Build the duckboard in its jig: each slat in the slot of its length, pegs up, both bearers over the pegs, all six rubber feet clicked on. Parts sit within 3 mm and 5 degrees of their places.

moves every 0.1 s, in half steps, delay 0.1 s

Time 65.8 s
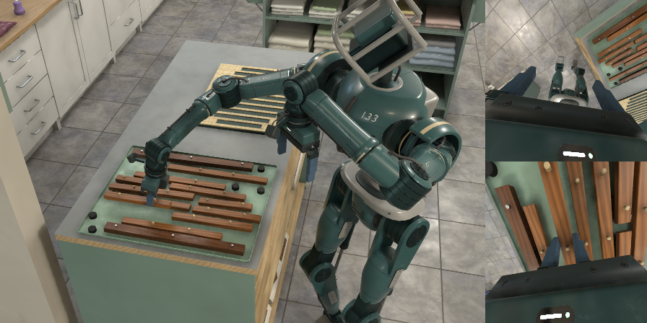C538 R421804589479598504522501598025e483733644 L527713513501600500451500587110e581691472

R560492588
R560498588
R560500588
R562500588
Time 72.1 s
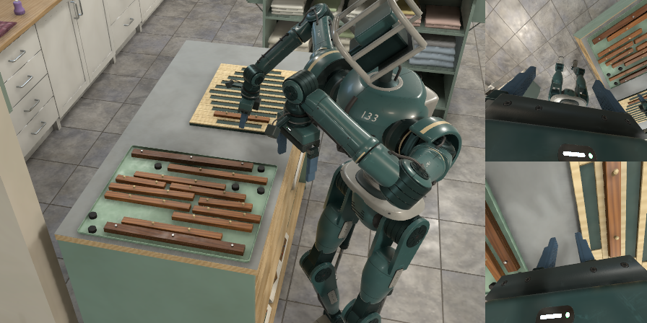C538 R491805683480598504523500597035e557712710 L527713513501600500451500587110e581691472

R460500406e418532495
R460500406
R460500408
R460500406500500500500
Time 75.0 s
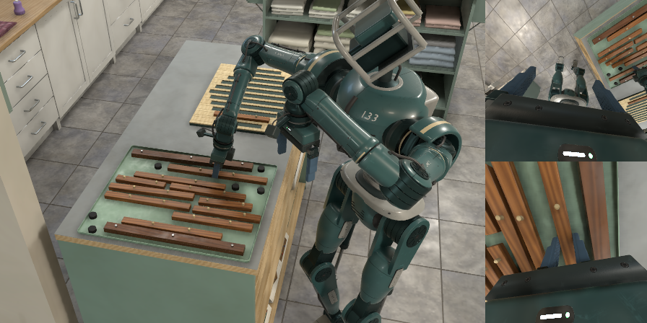C538 R469817631479598504523501597026e506729689 L527713513501600500451500587110e581691472

hold
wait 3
R500476500
R501450506
R508438533
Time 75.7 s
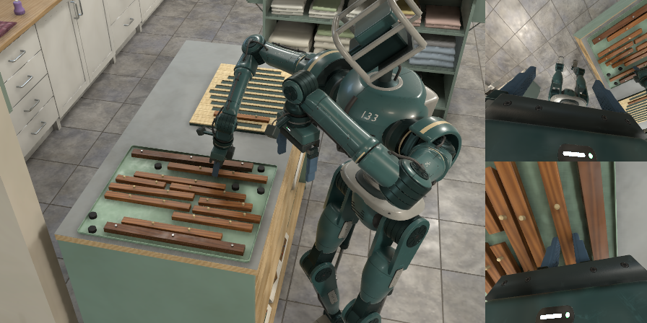C538 R469812631479598504524501597025e508727691 L527713513501600500451500587110e581691472

R517440566
R523458589
R525478599
R529492607e600478546
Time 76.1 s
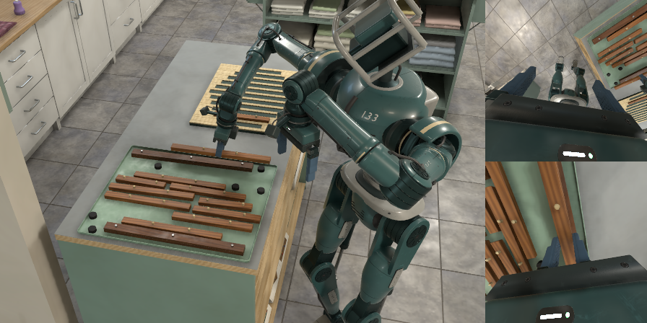C538 R474803649479598504523501597025e526721703 L527713513501600500451500587110e581691472

R529498607
R526500605
R529500607
R529500607
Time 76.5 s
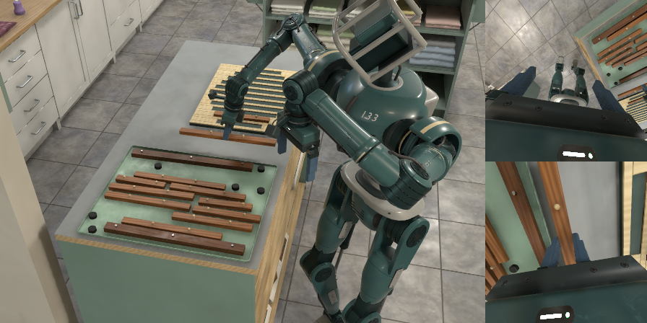C538 R480803672479598504523501597025e546716709 L527713513501600500451500587110e581691472

R527500607e570480505
R527500607e565486502
R527500607e557488499
R527500607e546490497
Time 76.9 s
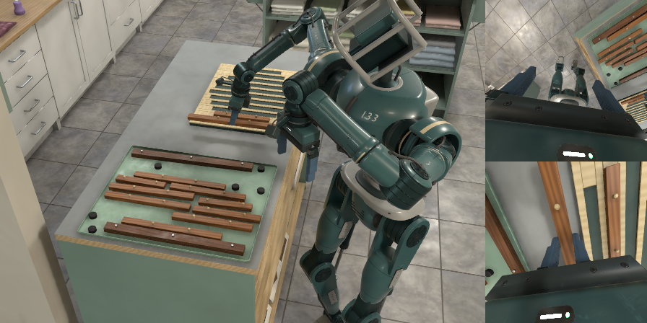C538 R486803696479598504524501597025e560712710 L527713513501600500451500587110e581691472

R527498607502500500500e538496497
R529500607e536504497
R526500605
R527498607
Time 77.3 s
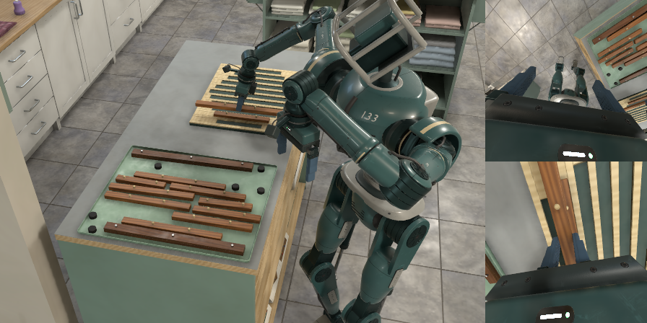C538 R492803719480598505524500597025e568713709 L527713513501600500451500587110e581691472

R527498609
R527500609
R525500607
R526508603
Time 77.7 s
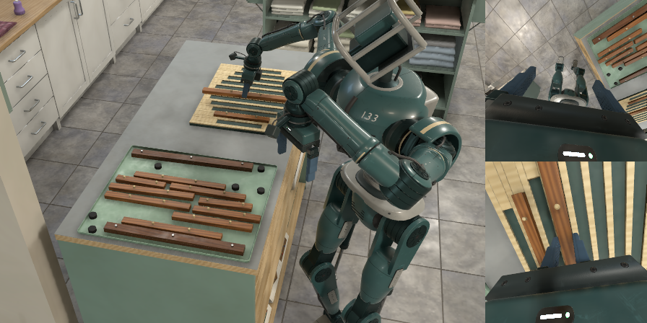C538 R498803743480598505524500597025e569717710 L527713513500600500451500587110e581691472

R522518592
R516528562
R508532531
R502520512
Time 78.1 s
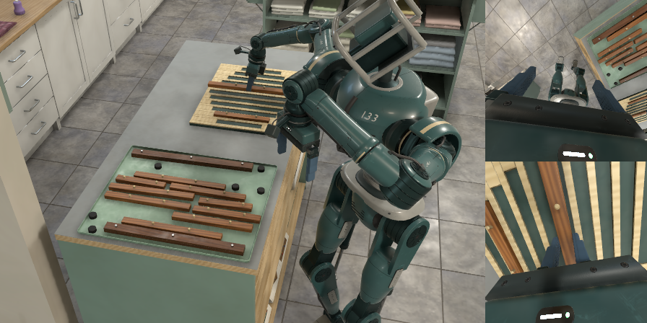C538 R501809757480598505524500597025e565725710 L527713513500600500451500587110e581691472

hold
R500500500
hold
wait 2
R506514501511500496500
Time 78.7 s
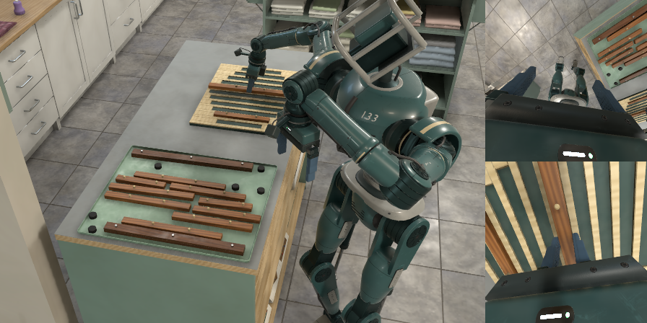C538 R501810757480598505524500597025e564725710 L527713513501600500451500587110e581691472

R511528502520500490500
R508526498517500491500
R502516498
R498506500502500498500
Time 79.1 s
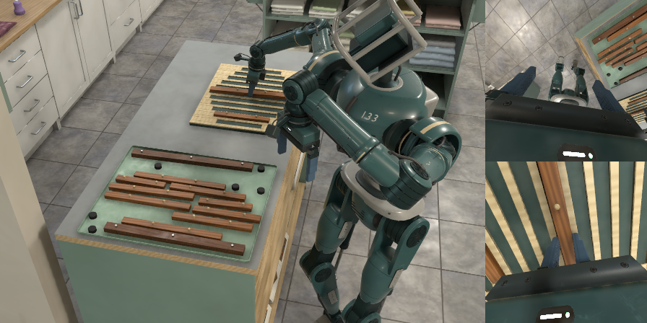C538 R502814758485598516523488596025e563723710 L527713513501600500451500587110e581691472

R494504503
R493506503500500502500
R494508501501500504500
R498506492
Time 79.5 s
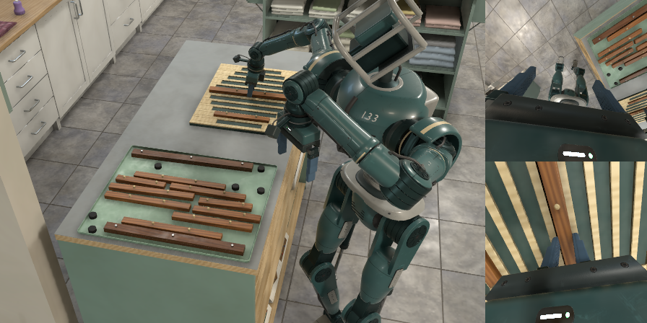C538 R502815758484597517523487596026e562724710 L527713513500600500451500587110e581691472

R500506488496500503500
R503508493485500505500
R506506499477500506500
R506506501483500505500
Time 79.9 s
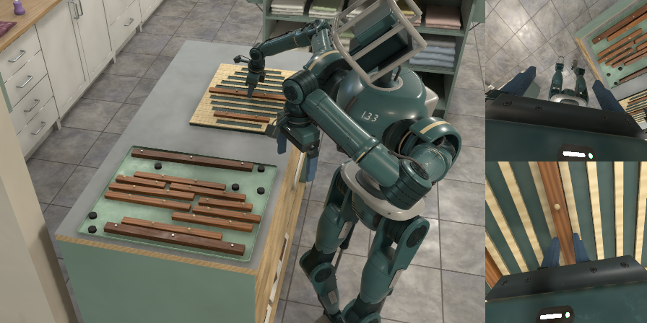C538 R502816757481598510523494597025e563727710 L527713513501600500451500587110e581691472

hold
R504504499
hold
R504504499500500500515
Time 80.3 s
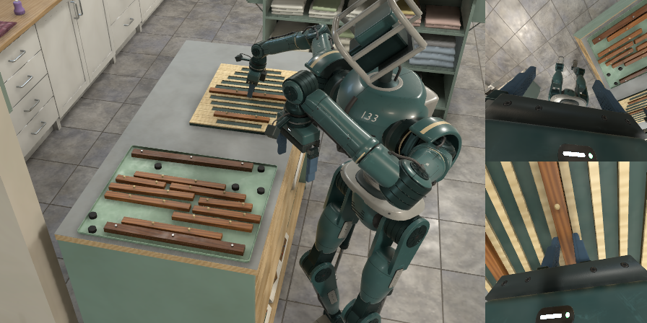C538 R502816757480598505523499597025e563729710 L527713513501600500451500587110e581691472

R502502500500500500507
R498498500
hold
R498498500
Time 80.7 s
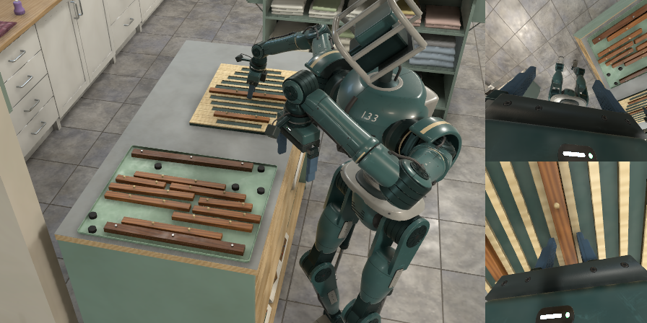C538 R502816757480598505523499597040e564728710 L527713513501600500451500587110e581691472

hold
hold
hold
hold
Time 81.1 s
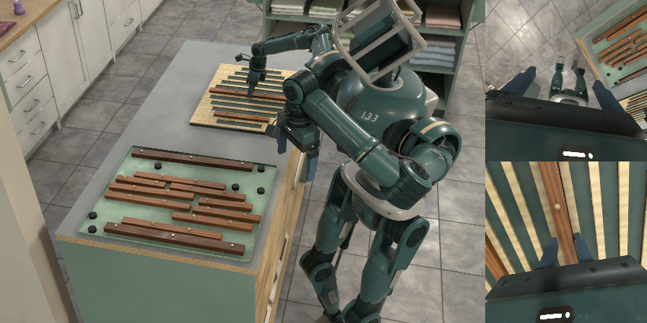C538 R502816757480598505523499597032e563728710 L527713513501600500451500587110e581691472

R497476496
R494454489
R480450461
R464460430500500500503
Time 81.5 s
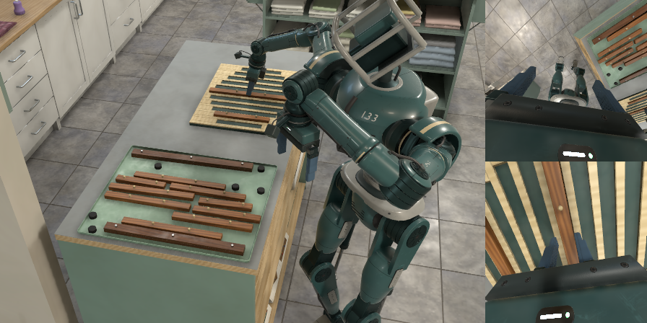C538 R501809755480598506524499597032e566723710 L527713513501600500451500587110e581691472

R452478411
R447492404
R445498403
R447500402e470492502
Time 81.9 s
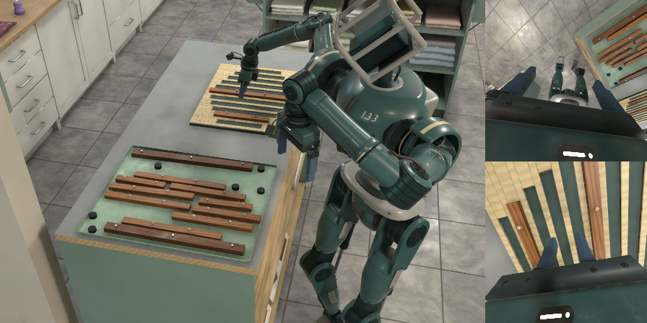C538 R490805736479598506523499597035e563715710 L527713513501600500451500587110e581691472

R447502402e464496501
R445502403498500500500
R447500404
R447500402
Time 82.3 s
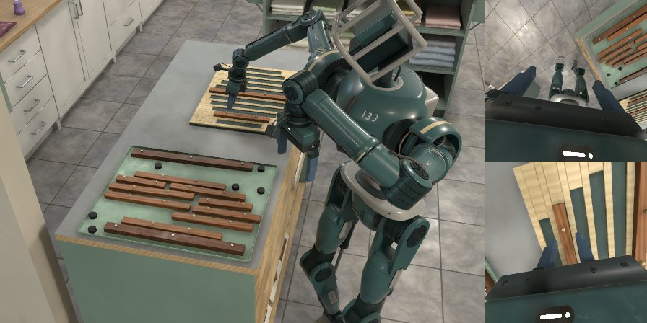C538 R478805715479598505523500597035e553715710 L527713513501600500451500587110e581691472

R447500402
R447500404
R445500405e437524490
R445500405
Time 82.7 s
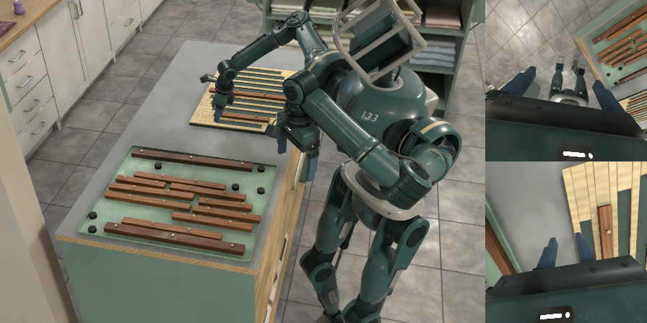C538 R467805693479598505523500597035e540717708 L527713513501600500451500587110e581691472

R445498403
R447500404
R447500404
R445500405
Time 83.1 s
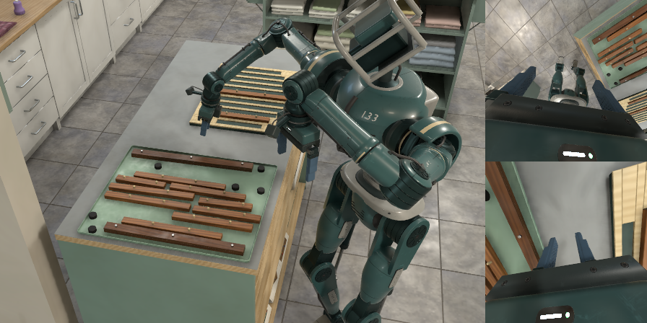C538 R455804672479598505523500597035e524722702 L527713513500600500451500587110e581691472

R445500405
R445500403
R447500404
R445500403
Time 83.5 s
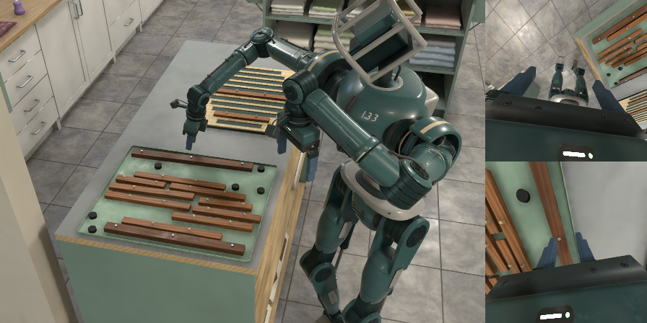C538 R443804651479598505523500597035e507726690 L527713513500600500451500587110e581691472

R447500404
R447500404e437512425
R445500403e439510416
R445498403e444514409
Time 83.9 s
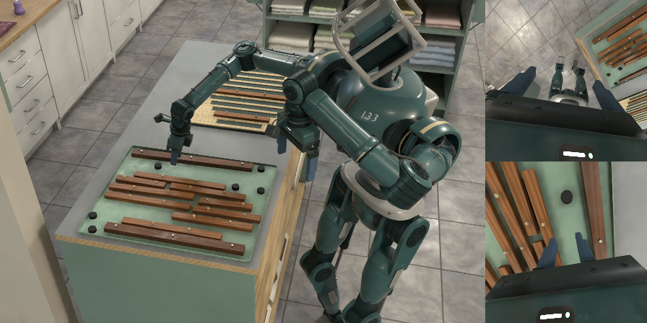C538 R431805630480598505524500597035e493730673 L527713513501600500451500587110e581691472

R447498404e451512405
R447500404
R445502407
R451508416
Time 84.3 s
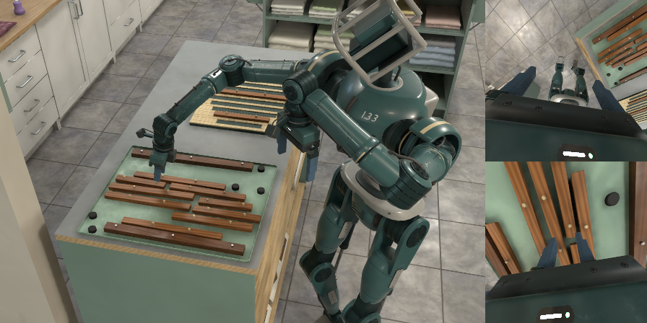C538 R420804608480598505524500597035e484733651 L527713513500600500451500587110e581691472

R466516439
R481522465
R491516485
hold
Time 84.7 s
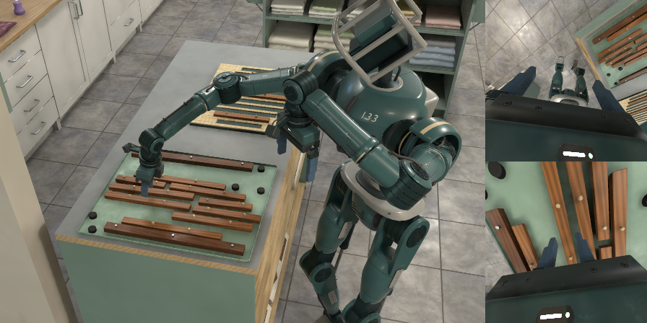C538 R413808597480598505524500597035e483736637 L527713513500600500451500587110e581691472

hold
hold
hold
hold
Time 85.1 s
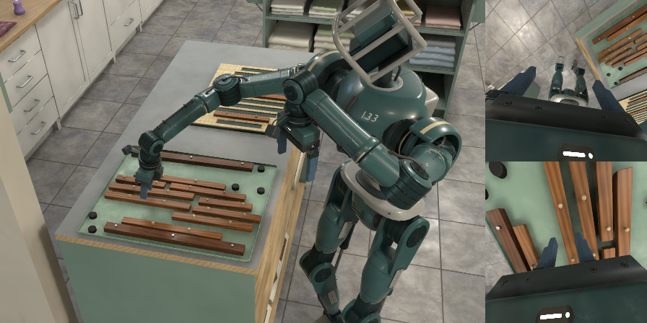C538 R413808597479598505523500597035e483736638 L527713513501600500451500587110e581691472

R496512503
R495524505
R496532503
R498532500
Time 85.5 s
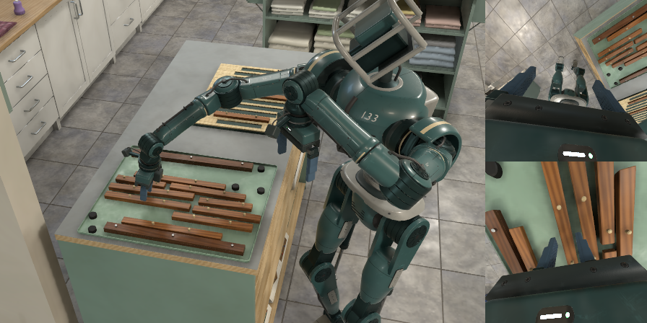C538 R412812597479598505524500597035e483739636 L527713513501600500451500587110e581691472

R500526500
R500518500
R500512498
hold
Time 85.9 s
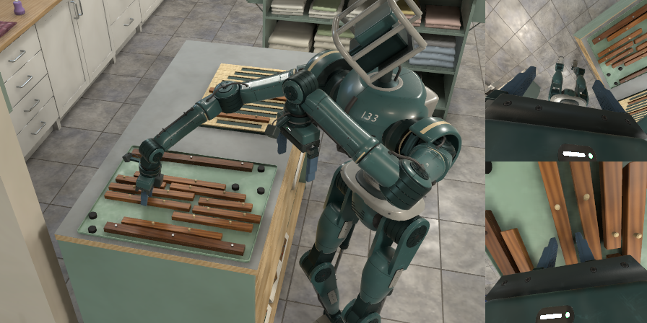C538 R412817597479598505523500597035e484741634 L527713513501600500451500587110e581691472

R500502500
R500500502500500500465
hold
R500500500
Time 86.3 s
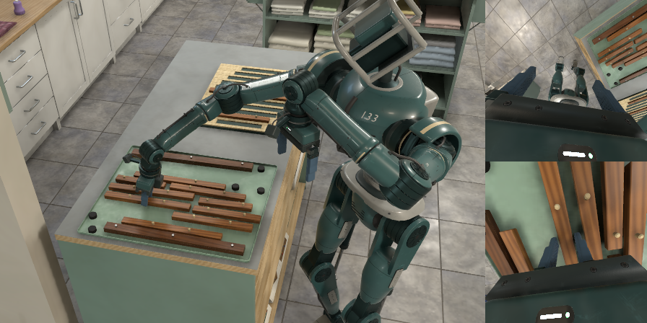C538 R412817597479598505523500597026e484741634 L527713513501600500451500587110e581691472

hold
hold
hold
R500476500
R503452506e495468527
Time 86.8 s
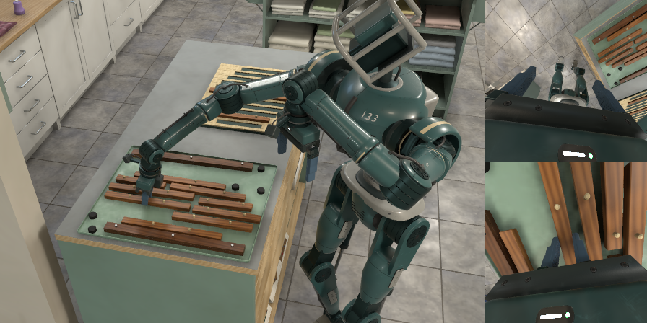C538 R412815597479598505523500597025e484740635 L527713513501600500451500587110e581691472

R518440531
R536444558
R548462580
R553480588
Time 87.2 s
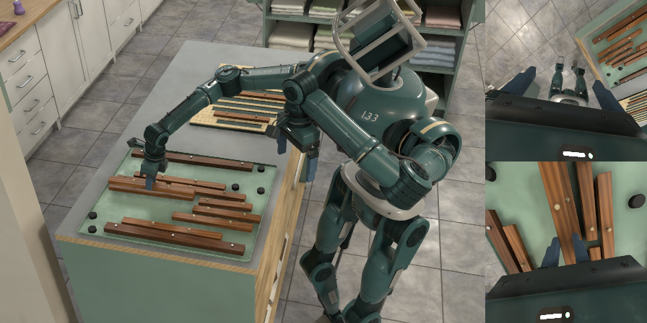C538 R419804608479598504523501597025e485733654 L527713513501600500451500587110e581691472

R557492593500500498500
R559498595
R557500595
R557500595
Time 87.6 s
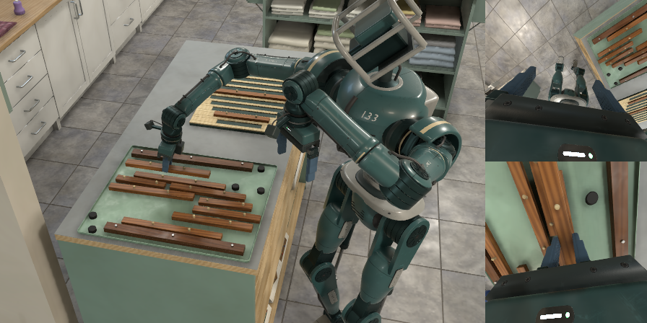C538 R431803628479598504523501597025e495730676 L527713513501600500451500587110e581691472

R559500593
R559500593
R557500593
R556500591
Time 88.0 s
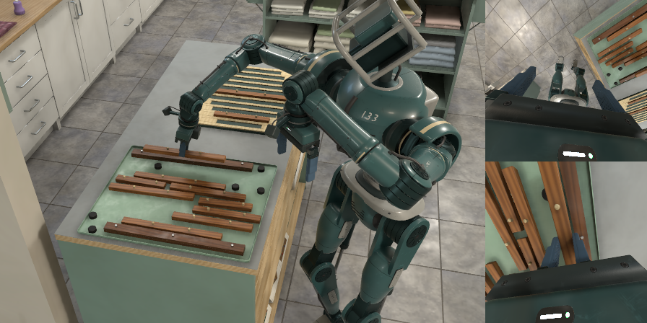C538 R443803649479598504523501597025e509726692 L527713513501600500451500587110e581691472

R557500593
R557500593
R556500591e577482540 Le500502500
R556500591e580486536
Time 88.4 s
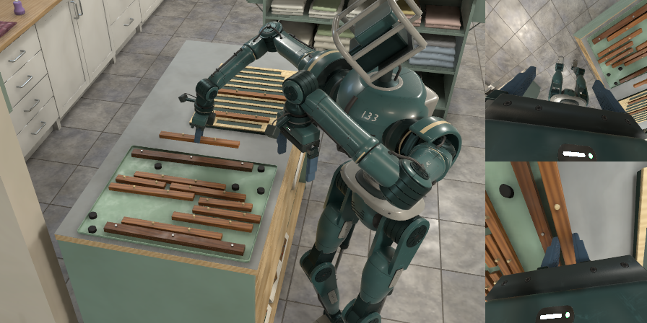C538 R456803669479598504523500597025e526721703 L527713513501600500451500587110e581691472

R556500591e579484530
R559500593e576478522
R556500591500500498500e575480518
R556500591
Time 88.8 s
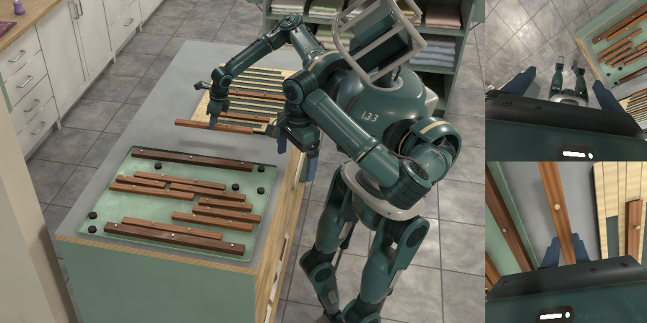C538 R468804689480598504523501597025e543717708 L527713513501600500451500587110e580691472

R554498591
R557500593
R557500593e562492502
R556500591e559500501
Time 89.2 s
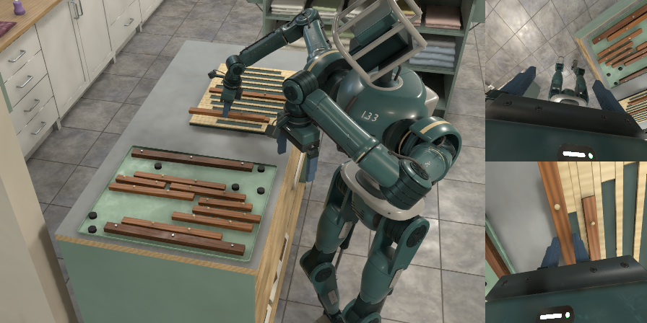C538 R480804709480598504523500597025e556714710 L527714513501600500451500587110e581692472

R554498591
R554500591
R553510587
R548518578
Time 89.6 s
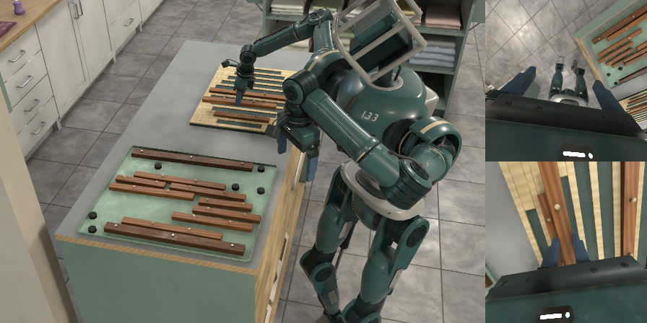C538 R492805729480598504523500597025e566715710 L527713513500600500451500587110e581691472

R533528553
R515532526
R504520509
R500506502
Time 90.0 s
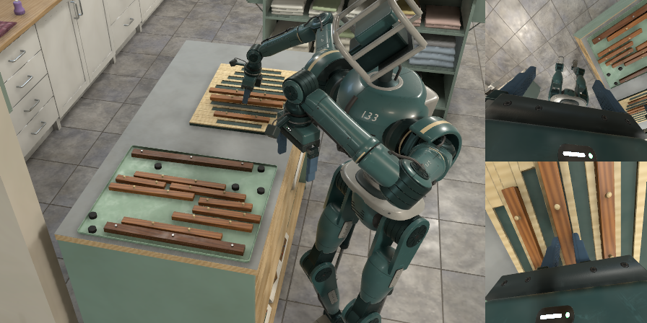C538 R497810737480598504523500597025e567718710 L527713513501600500451500587110e581691472

hold
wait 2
R502512502511502496500
R507522503521502492500
R504520501519502494500
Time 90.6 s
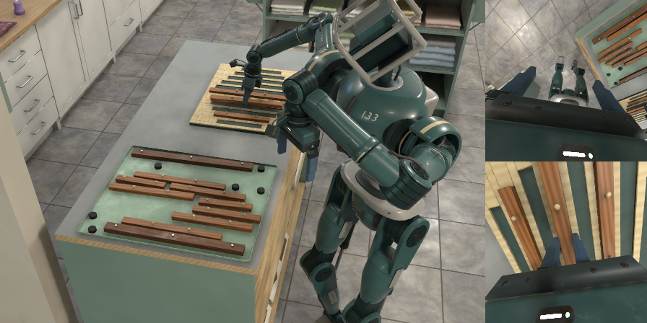C538 R497812737483598510524494597025e564716710 L527713513500600500451500587110e581691472

R502514500509500496500e488498500
R496506501504500499500e494508501
R490504502
R490506502
